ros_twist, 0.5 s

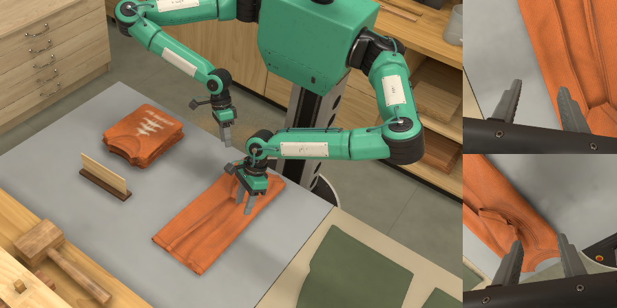R 397 -84 112, 18 35 -92, -58 -72 -39, 43. L 599 126 130, 31 4 -95, -50 -84 -20, 46. Base. Camera 1434 567 1304, -60 -36 -72, -58 81 8

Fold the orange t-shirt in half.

right_twist: {linear: {x: -0.030, y: -0.006, z: 0.001}, angular: {x: 0.02, y: 0.23, z: -0.47}}
right_gripper: {position: 0.043}
left_twist: {linear: {x: -0.144, y: 0.039, z: -0.005}, angular: {x: -0.03, y: 0.11, z: -0.60}}
left_gripper: {position: 0.046}
cmd_vel: {linear: {x: 0.000, y: 0.000}, angular: {z: 0.000}}
